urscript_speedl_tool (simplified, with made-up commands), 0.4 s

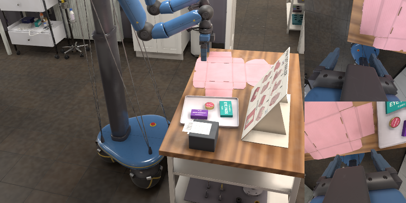R 217 802 1600, 0 100 0, -27 0 -96, 94. L 268 835 2031, 0 100 0, -27 0 -96, 94. Base. Camera 990, -4 56 83, 100 8 0

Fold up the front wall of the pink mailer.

right: speedl(in_tool([0.000, 0.001, 0.060, 0.00, 0.00, 0.00]), a=5)
right: rq_move(0)
left: speedl(in_tool([0.000, 0.001, 0.060, 0.00, 0.00, 0.00]), a=5)
left: rq_move(0)
set_base([-0.001, 0.000, 0.000])
